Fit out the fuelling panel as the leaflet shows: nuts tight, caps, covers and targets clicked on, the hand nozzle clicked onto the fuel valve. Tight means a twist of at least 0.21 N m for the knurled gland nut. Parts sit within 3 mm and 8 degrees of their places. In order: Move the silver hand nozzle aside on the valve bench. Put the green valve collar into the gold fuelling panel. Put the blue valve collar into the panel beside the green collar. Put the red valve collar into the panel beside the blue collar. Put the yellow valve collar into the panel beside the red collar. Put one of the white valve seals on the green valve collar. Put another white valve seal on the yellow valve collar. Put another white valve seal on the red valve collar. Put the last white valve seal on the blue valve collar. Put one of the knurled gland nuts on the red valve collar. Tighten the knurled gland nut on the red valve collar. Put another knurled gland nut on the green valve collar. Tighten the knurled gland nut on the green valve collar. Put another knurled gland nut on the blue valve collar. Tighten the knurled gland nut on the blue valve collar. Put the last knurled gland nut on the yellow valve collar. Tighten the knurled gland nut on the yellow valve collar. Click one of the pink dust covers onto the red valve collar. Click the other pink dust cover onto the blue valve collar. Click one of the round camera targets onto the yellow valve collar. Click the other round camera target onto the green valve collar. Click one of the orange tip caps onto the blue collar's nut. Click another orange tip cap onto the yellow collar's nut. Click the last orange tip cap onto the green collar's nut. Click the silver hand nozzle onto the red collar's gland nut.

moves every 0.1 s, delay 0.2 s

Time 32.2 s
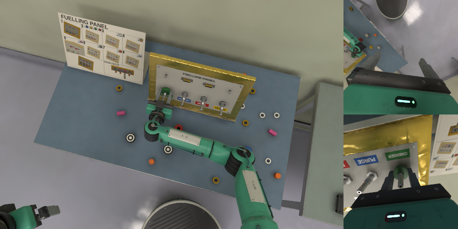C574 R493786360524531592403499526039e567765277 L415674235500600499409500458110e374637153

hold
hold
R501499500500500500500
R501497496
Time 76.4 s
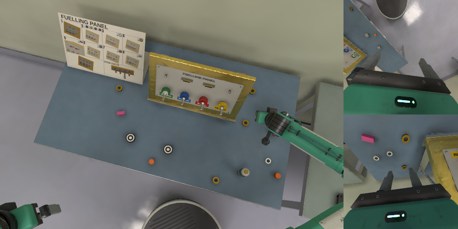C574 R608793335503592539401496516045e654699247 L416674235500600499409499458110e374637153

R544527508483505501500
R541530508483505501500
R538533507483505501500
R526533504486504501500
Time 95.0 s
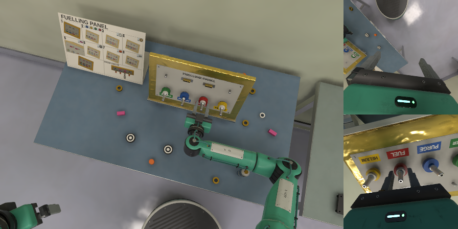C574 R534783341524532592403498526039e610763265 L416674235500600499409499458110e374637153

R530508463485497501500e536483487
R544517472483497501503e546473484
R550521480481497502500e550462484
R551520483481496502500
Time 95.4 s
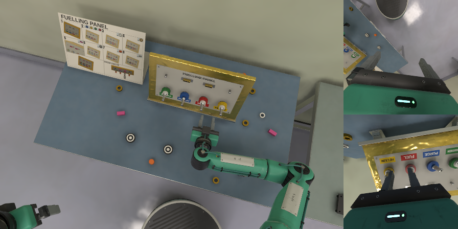C574 R545786326520550584402502522042e625756259 L415674235500600499409500458110e374637153

R550517486481495502500
R550515491481495501503
R548510501481496501500
R546506511480496502500
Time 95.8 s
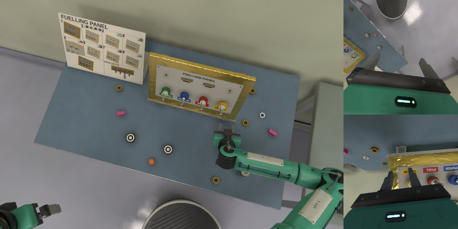C574 R566795320513572568401504514045e644733252 L416674235500600499409500458110e374637153

R545506519480497502500
R544507523481497502500
R545510523481498502500
R545513521480498502500
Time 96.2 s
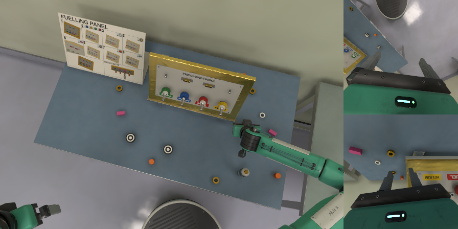C574 R585798328507589546400505507045e651716250 L416674235500600499409500458110e374637153

R545517518480498502500
R544519517481499502500
R542524515481499503500
R536528512482498503500
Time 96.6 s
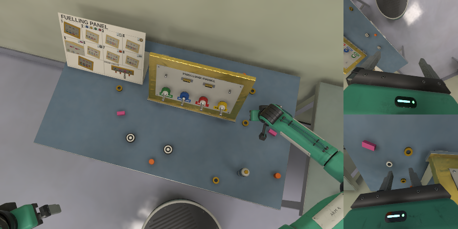C574 R605805337504598519400503503045e649718252 L416674235500600499409499458110e374637153

R521529506488498502500
R507526500494499500500
R500515497
hold
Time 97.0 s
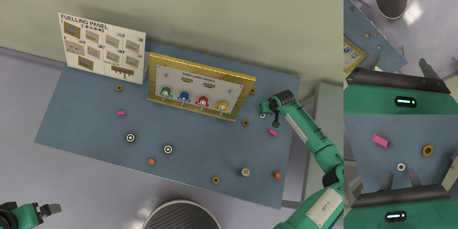C574 R616818341499600500400499501045e642730257 L416674236500600499409499458110e374637153

hold
hold
R500506502
R498512505
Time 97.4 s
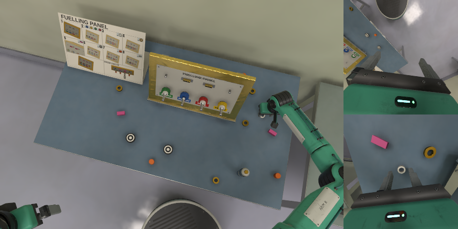C574 R615819341500600500400500501045e642731257 L416674235500600499409499458110e374637153

R497515503
R499514500
R500511498
R500507498
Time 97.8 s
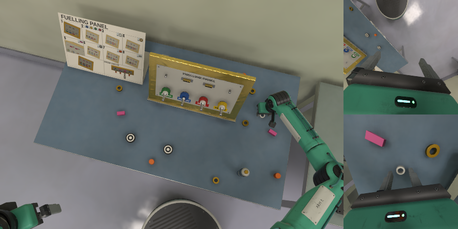C574 R615825342500600500400500501045e639736259 L416674236500600499409499458110e374637153

R500503498
hold
hold
R499498499501500500460
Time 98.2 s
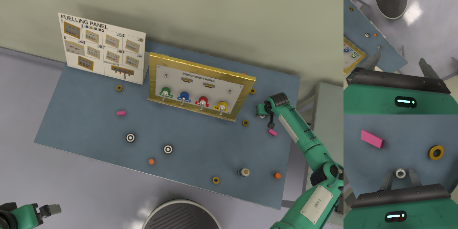C574 R615828342500600500400500501045e638737259 L416674235500600499409499458110e374637153

R499498499500500500460
R500499499500500500460
R499499499500500500474
hold
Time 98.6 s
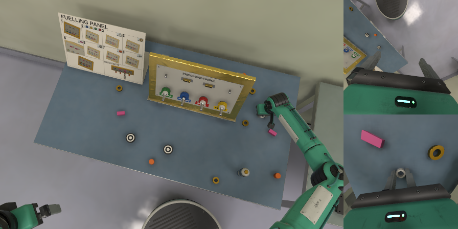C574 R615828342500600500400500501025e638737259 L416674235500600499409499458110e374637153

hold
R500499499
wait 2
R500485499502500500500e506489500
R498470498504500499500
R489463491508500499500
R477466482512499499500
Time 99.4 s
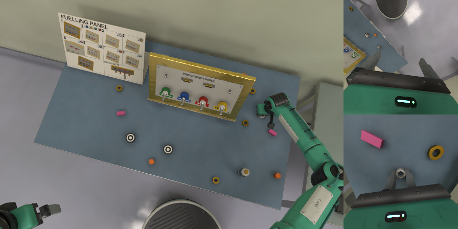C574 R615824342501600502400501501025e641732258 L416674236500600499409499458110e374637153

R468471477514498499500
R461477475515497500500
R456482477515498500500
R454483480514499501500
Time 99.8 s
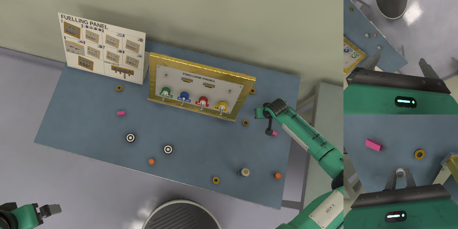C574 R604811335503598520400503500025e650718252 L416674235500600499409499458110e374637153

R453484484514500501500
R452484486514501500500
R450484488514502500500
R450485490514502500500
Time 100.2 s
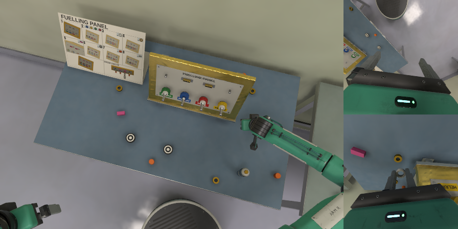C574 R585804327502592540400502499025e650719251 L416674235500600499409499458110e374637154

R450486492514502500500
R449486494514502500500
R448485495514503500500e468547512
R449484497514504500500e462546514
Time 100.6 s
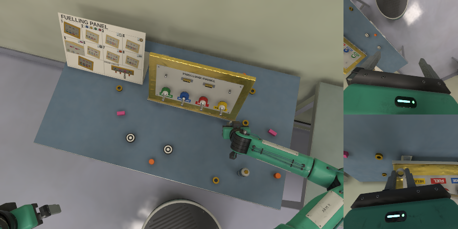C574 R563798324504582558400502503025e642736254 L416674235500600499409499458110e374637153

R449483498515505500500e456547514
R450483499515505499500e452545513
R450481501516505499500e447540514
R450480503516506499500e443534515
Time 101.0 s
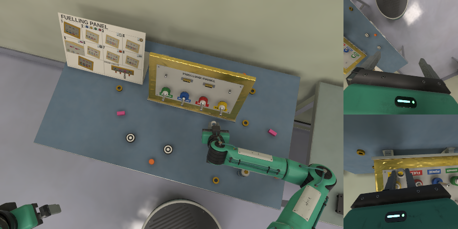C574 R542791323508568573400501510025e624755260 L416674235500600499409499458110e374637153

R451479505517506498500
R453478507517506498500
R458480512517506498500
R465483517516506498500e453507514
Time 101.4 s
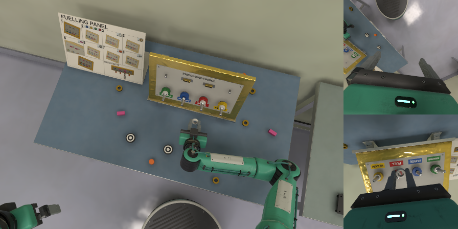C574 R520783325517549586402500519025e600768266 L415674235500600499409499458110e374637153

R482492521511504498500e473500511
R499501522506501499500e493497506
R505503514e502497502
R504501504
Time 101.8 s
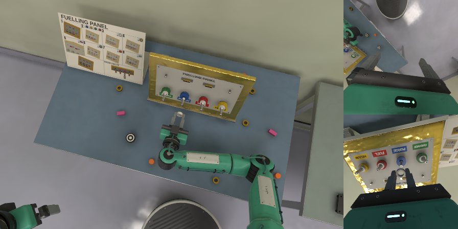C574 R508778333525531592404499527025e587769270 L415674235500600499409500458110e374637153

hold
hold
R502503506
R505506512
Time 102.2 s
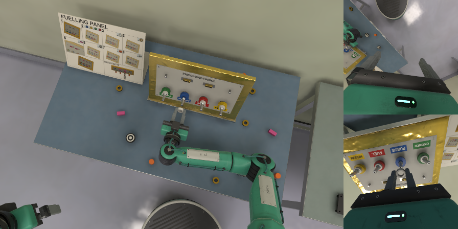C574 R510779336524530592403498526025e588769270 L416674235500600499409500458110e374637153

R506506515
R506505515
R505505516
R505505517
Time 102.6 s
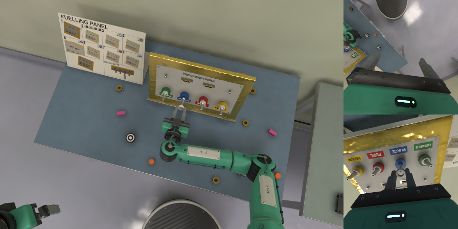C574 R511781341525530592404499526025e589768271 L415674235500600499409500458110e374637153

R506505518
R506505518
R505504514e500495505
R504503509
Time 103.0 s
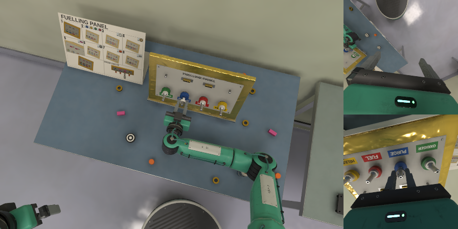C574 R513784349525530592404498526025e589767271 L415674235500600499409500458110e374637153

R502501504
hold
hold
hold
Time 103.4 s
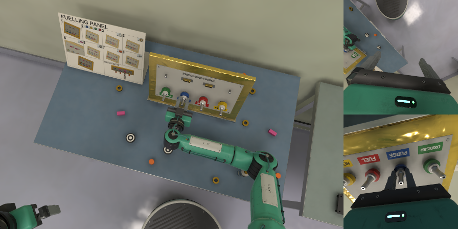C574 R514785352524530592403499526025e589766272 L415674235500600499409500458110e374637153

R502500502499500501513
hold
hold
hold
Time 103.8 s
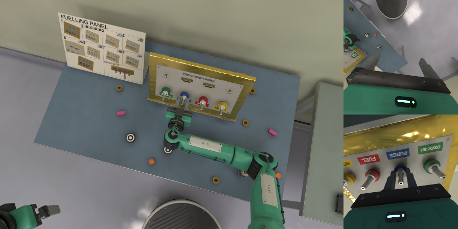C574 R514785352524531592404498526038e589766272 L415674235500600499409500458110e374637153

R499497493
R495493479
R496491465496499499500
R504492456490497498500e511501495
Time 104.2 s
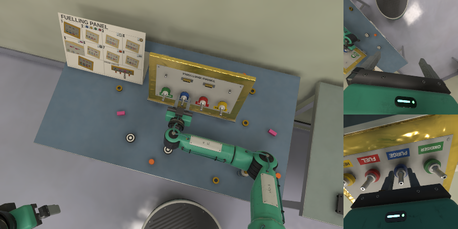C574 R514784351524531592404498526038e589767272 L415674235500600499409500458110e374637153

R517499458486496497503e524497494
R531507466483494497500e537492491
R541513475482493498500e546486488
R544514480482493498503e550480488
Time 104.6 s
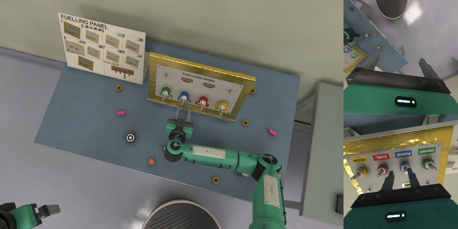C574 R517783334521544587402505521041e600766268 L415674235500600499409500458110e374637153

R545513482482492498506
R546512485482492498500
R547511488482491498500
R548511492483491497500
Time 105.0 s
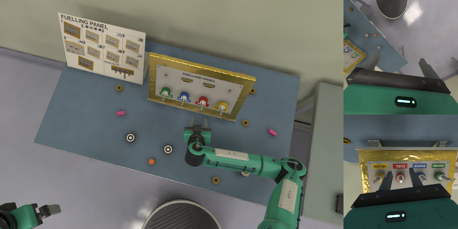C574 R535789325512565575401511507047e622755262 L416674235500600499409500458110e374637153

R550510496483491497500
R551509499483491498500
R551509502483491498503
R550510504483490498500
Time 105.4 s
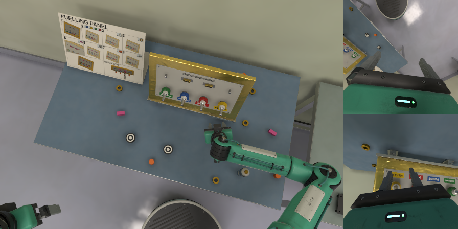C574 R556794323506582557402515490047e641736256 L416674235500600499409500458110e374637153

R546511505482490499500
R542513506482490499500
R538515507483491498500
R534517508483491498500
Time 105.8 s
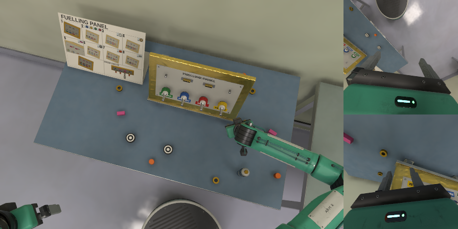C574 R576799325501593536405512472050e648720253 L416674235500600499409500458110e374637153

R528522509483491498500
R523528509483491499500
R514530506486493500500
R506528501492495500500e486521510
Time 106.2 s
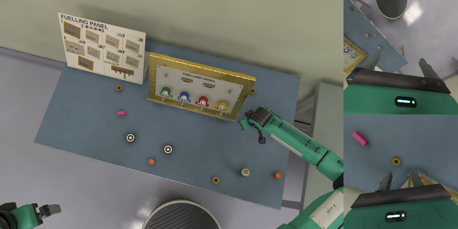C574 R590808329500599511410505457050e645725255 L416674235500600499409499458110e374637153

R501520498497498499500e491513506
R500509498499499499500e495506503
hold
hold
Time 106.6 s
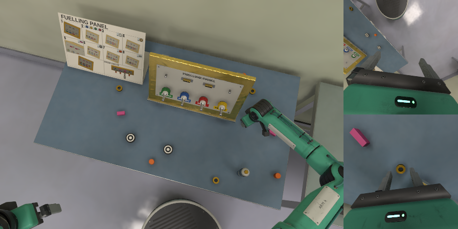C574 R593819331500600500413500451050e642731258 L416674235500600499409499458110e374637153

hold
hold
R499498499
R499497499
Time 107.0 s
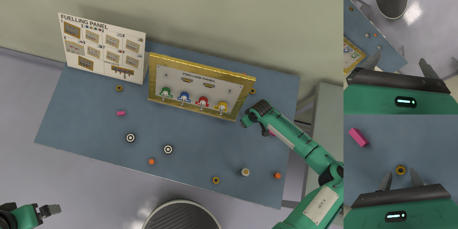C574 R593819331500600500413500451050e642731258 L416674235500600499409499458110e374637153

hold
hold
hold
R499505502
R499512504
